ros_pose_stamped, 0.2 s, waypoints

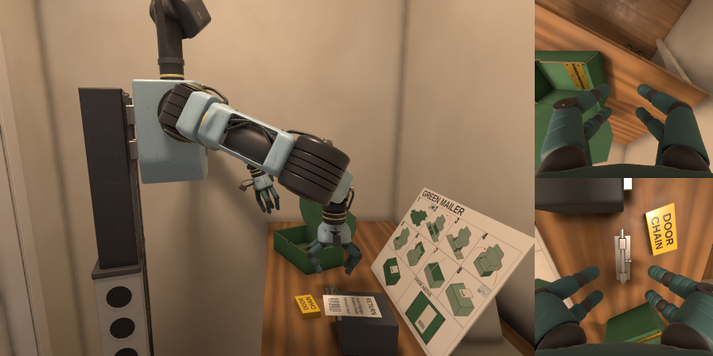R 418 -197 863, 0 0 -100, -91 42 0, 56, tips 19 -36 119, 19 36 119, -19 36 119, -19 -36 119. L 394 243 916, 27 -14 -95, -8 98 -17, 34, tips 19 25 131, 19 -25 131, -19 -25 131, -19 25 131. Base. Camera 19 -887 1260, 30 94 -19, 95 -31 -1
right_pose: {position: {x: 0.4183, y: -0.1974, z: 0.8627}, orientation: {x: -0.541, y: 0.841, z: 0.000, w: 0.001}}
right_gripper: {position: 0.0564}
right_thumb: {thumb_x: 0.0186, thumb_y: -0.0362, thumb_z: 0.1185}
right_index: {index_x: 0.0186, index_y: 0.0364, index_z: 0.1186}
right_middle: {middle_x: -0.0186, middle_y: 0.0363, middle_z: 0.1188}
right_ring: {ring_x: -0.0186, ring_y: -0.0362, ring_z: 0.1190}
left_pose: {position: {x: 0.3935, y: 0.2435, z: 0.9159}, orientation: {x: -0.051, y: 0.987, z: -0.077, w: 0.135}}
left_gripper: {position: 0.0339}
left_thumb: {thumb_x: 0.0186, thumb_y: 0.0251, thumb_z: 0.1311}
left_index: {index_x: 0.0186, index_y: -0.0249, index_z: 0.1311}
left_middle: {middle_x: -0.0186, middle_y: -0.0253, middle_z: 0.1314}
left_ring: {ring_x: -0.0186, ring_y: 0.0249, ring_z: 0.1310}
base: {forward: 0.0000, left: 0.0000, turn_left: 0.000}

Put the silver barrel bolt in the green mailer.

right_pose: {position: {x: 0.4180, y: -0.1996, z: 0.8158}, orientation: {x: -0.544, y: 0.839, z: -0.002, w: -0.001}}
right_gripper: {position: 0.0568}
right_thumb: {thumb_x: 0.0186, thumb_y: -0.0359, thumb_z: 0.1185}
right_index: {index_x: 0.0186, index_y: 0.0358, index_z: 0.1191}
right_middle: {middle_x: -0.0186, middle_y: 0.0358, middle_z: 0.1193}
right_ring: {ring_x: -0.0186, ring_y: -0.0363, ring_z: 0.1191}
left_pose: {position: {x: 0.3944, y: 0.2441, z: 0.9153}, orientation: {x: -0.051, y: 0.986, z: -0.078, w: 0.135}}
left_gripper: {position: 0.0344}
left_thumb: {thumb_x: 0.0186, thumb_y: 0.0254, thumb_z: 0.1312}
left_index: {index_x: 0.0186, index_y: -0.0253, index_z: 0.1312}
left_middle: {middle_x: -0.0186, middle_y: -0.0252, middle_z: 0.1314}
left_ring: {ring_x: -0.0186, ring_y: 0.0248, ring_z: 0.1312}
base: {forward: 0.0000, left: -0.0001, turn_left: 0.000}
